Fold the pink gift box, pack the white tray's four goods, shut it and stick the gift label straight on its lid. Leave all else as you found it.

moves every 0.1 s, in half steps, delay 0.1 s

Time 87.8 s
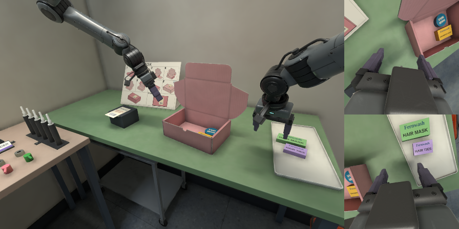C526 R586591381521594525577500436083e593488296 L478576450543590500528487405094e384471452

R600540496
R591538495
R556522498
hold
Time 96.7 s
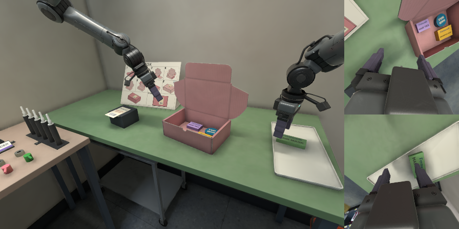C526 R600596389497600504571499571070e597493319 L478576450543590500528487405094e384471452

R555518518498486499497
R518506505499496497500
R499502497
hold
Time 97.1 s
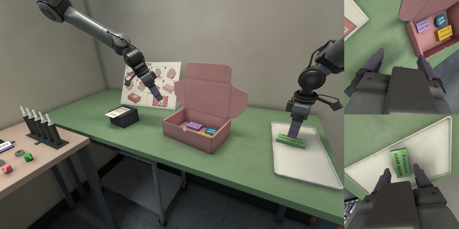C526 R612600393497600502562500578064e597493330 L478576450543590500528487405094e384471452

R501504498
R503532499500498500500
R502558501
R499550502500498500500
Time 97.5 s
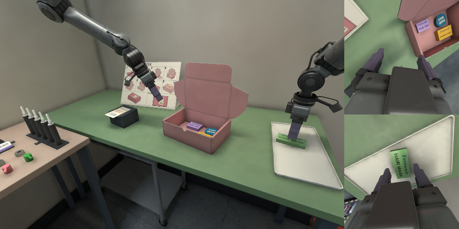C526 R613603393497600502562500579064e596494331 L478576450543590500528487405094e384471452

R500528500
R503510499
hold
hold
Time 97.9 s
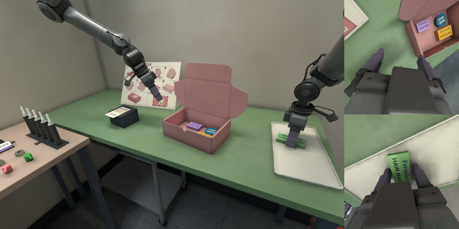C526 R613611393497600502561500579064e594496335 L478576450543590500528487405094e384471452

R500500500500500500497
R500500500500500500496
R500500500
hold
R500500500500500500497
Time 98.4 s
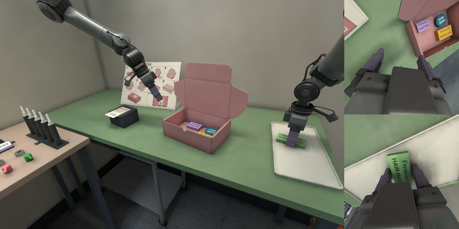C526 R613611393497600502561500579060e594496335 L478576450543590500528487405094e384471452

hold
R500500500500500500497
hold
R500500500500500500497
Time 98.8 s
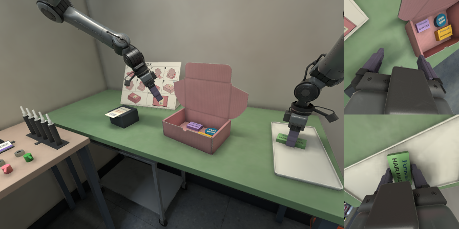C526 R613611393497600502561500579054e594496335 L478576450543590500528487405094e384471452

hold
R500500500500500500497
hold
R500500500500500500497
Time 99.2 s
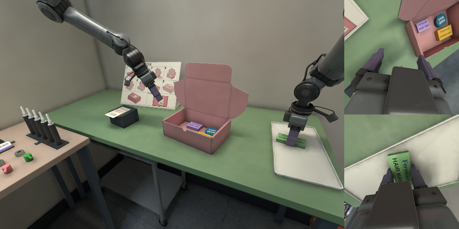C526 R613611393497600502561500579048e594496335 L478576450543590500528487405094e384471452

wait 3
R495456497 L502494511498510499500
R483414494 L505488522499518497500
R455420481 L509484527500520496500
R419450467 L504484527499522494500
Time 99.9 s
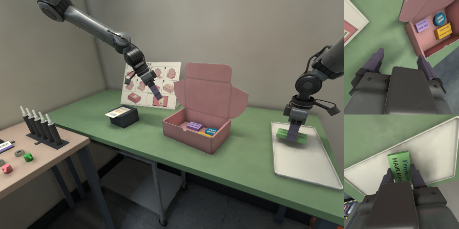C526 R611602393498600502561500579048e597494329 L478574453543590496521486403094e385470453

R400470460 L500486526499522494500
R399472461 L503486528500522496500
R402474461500502500500 L507486526499522494500
R401476462 L505486525499520494500
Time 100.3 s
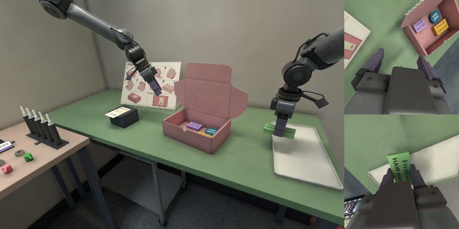C526 R591593385498600502561500579048e597492316 L479571459546588489504485401094e386467455

R399478476 L503486525500520496500
R399482495499500502500 L504484527500522496500
R401490524 L506486528500522496500
R403496547499502502500 L509488527499520494500
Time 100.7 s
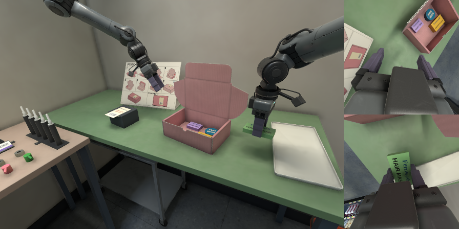C526 R569588380498600502562500579048e593494311 L481568464547586481487485402094e389466458

R407498557 L513492525500520493500
R407498559 L518494524503520492500
R407498557500502500500 L525498521503520492500
R407498557 L531502522503520492500
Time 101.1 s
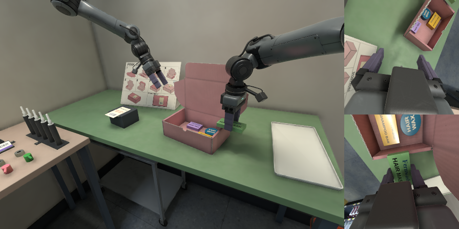C526 R548587392497600502563501578048e582505325 L484566470548584473471487405094e395465461

R408498558 L535504520503520492500
R407498557 L538506519504520491500
R407498557500502500500 L538506519504518491500
R408500555 L538506519503518492500
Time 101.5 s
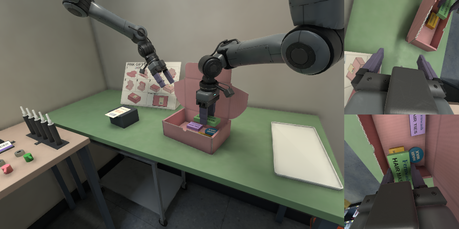C526 R527587406497600502563500577048e568512340 L491567474548581467455491411094e405467464

R412512553 L536506521504520491500
R425532547500502500500 L536506521504520491500
R455566526 L536508518503518492500
R486590507 L534506517503518492500
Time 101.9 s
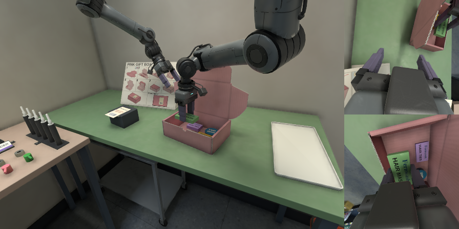C526 R508590418498600501564501576048e555513355 L499568479549578462442496419094e417469466

R504584498 L522504510502512494500
R503564499
R502542501 L497502501
R503524499502500501510
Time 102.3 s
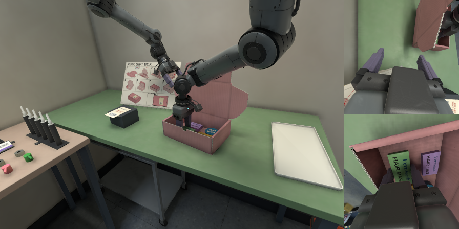C526 R506607419498600501565501576048e554512359 L504569481549577458435500424094e426469467

R503512499
hold
hold
hold
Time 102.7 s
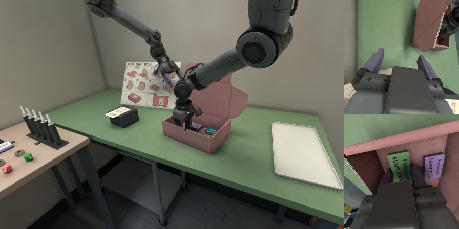C526 R507611419497600502565500576057e554512360 L504569481549577458435500424094e426469467

hold
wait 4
R501500498 L498500499
hold
hold
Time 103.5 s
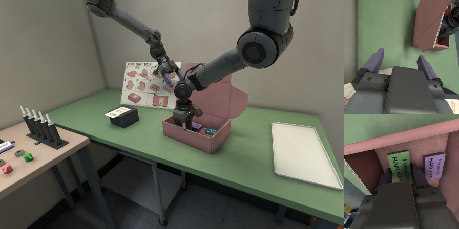C526 R507611419497600502565500576058e554512360 L504569481549577458435500424094e426469467

hold
R498462499498500499500 L505508496
R498424499 L511516490
R503414499498500496500 L513518487
R504418493498498496472e487508487 L512518489
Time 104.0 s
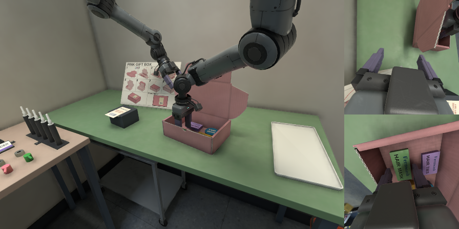C526 R506603419498600501565501576058e555512357 L505571480549577458435500424094e427470466

R505438470e491512470 L511518490500498500500
R513464442498500499500e500514448 L512520489
R517488418 L513520487
R516504420 L512518489
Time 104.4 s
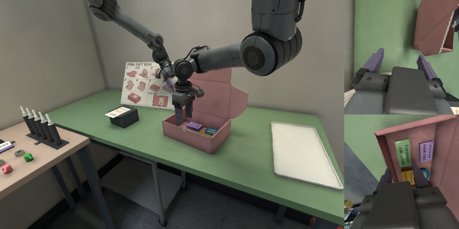C526 R508589412499600500564500577058e554515350 L508575477549577459436500424094e430473465

R511534443 L511518490
R505560470 L511518490
R504544491 L508510495
R503514499
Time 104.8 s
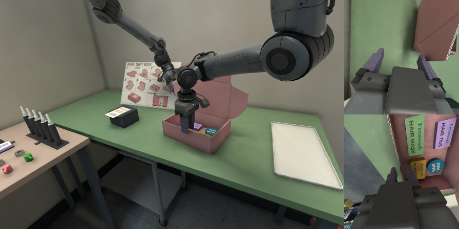C526 R510596399500600500564500577030e561514341 L510579475549577458436500424094e433476463

R500502500500500500500
R500500500500500500470
L500500500
hold
hold
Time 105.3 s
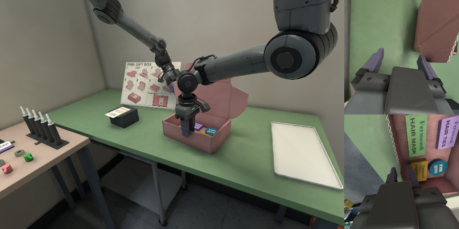C526 R510598399500600500564500577030e562514341 L511579475549577459436500424094e433476463

hold
hold
hold
hold
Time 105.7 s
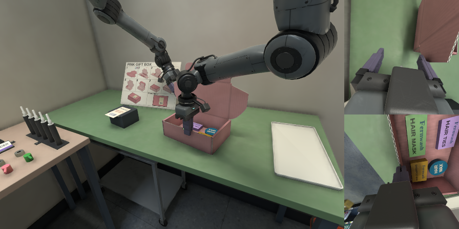C526 R510598399500600500564500577003e562514341 L511579475549577459436500424094e433476463

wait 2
L489500488
L477500473
L473500464
L479500458e455496500
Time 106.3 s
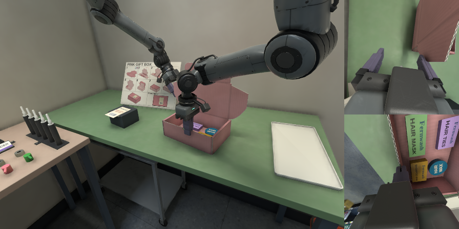C526 R510598399500600500564500577003e562514341 L508579472549577459436500424094e429476463

L491498454
L501496451
L512490448
L519482453
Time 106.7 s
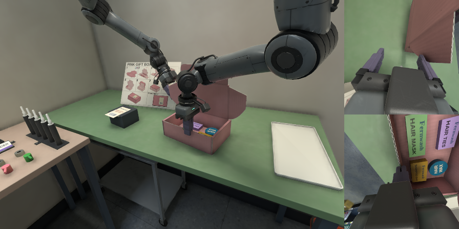C526 R510597399499600500564500577003e563514341 L505579463549577459435500424093e420476463

L521478456
L523478460
L531478467
L535480475500500500460
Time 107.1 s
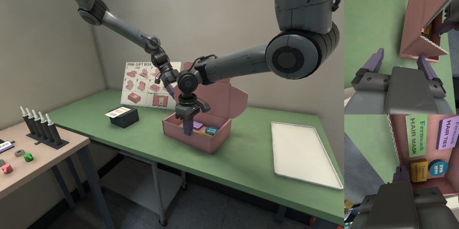C526 R510597399500600500564500577003e563514341 L509575453549577459435500424094e417476463

L523488486500500500460
L508494495498502499460
L499496497
L499496497500502500460
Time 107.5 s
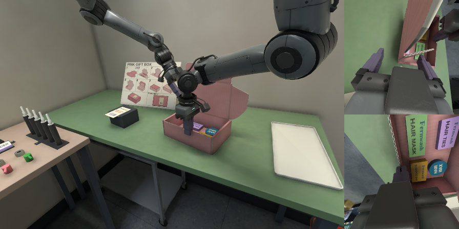C526 R510598399500600500565500576003e562514341 L513572450549577458435500424090e419476463

L499498497500502500460
L501498498500502500462
L500500500500502500500
L500500500
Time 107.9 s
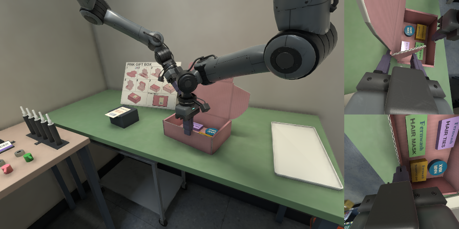C526 R510598399500600500565500576003e562514341 L513571449548577457433500426049e419475463

hold
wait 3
R500500500500498500527
hold
hold
